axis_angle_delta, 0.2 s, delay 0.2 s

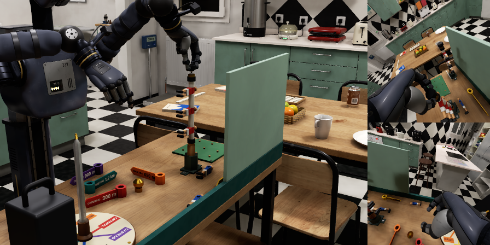R 561 -130 293, 7 40 -91, 98 -17 0, 17, tips 15 24 124, 15 70 125, 7 44 74, -10 40 66, -21 39 60. L 593 142 360, 14 1 -99, 9 -100 1, 23, tips 15 -27 124, 24 -65 125, 6 -65 125, -10 -43 56, -22 -42 51. Base. Camera 1373 -966 600, -56 77 -30, 81 59 0

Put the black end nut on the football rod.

right position: 0.0 0.0 0.0; gripper: 1.7; thumb: 0.0 0.0 0.0; index: 0.0 0.0 0.0; middle: 0.0 0.0 0.0; ring: 0.0 0.0 0.0; little: 0.0 0.0 0.0
left position: 0.1 0.0 -0.7; rotation: 0.00 -0.01 -1.00 25.8; gripper: 0.8; thumb: 0.1 -1.7 -0.4; index: -0.1 0.8 -0.2; middle: 0.0 0.9 -0.3; ring: 0.0 0.0 0.0; little: 0.1 0.1 0.0
base: 0.0 0.0 0.0
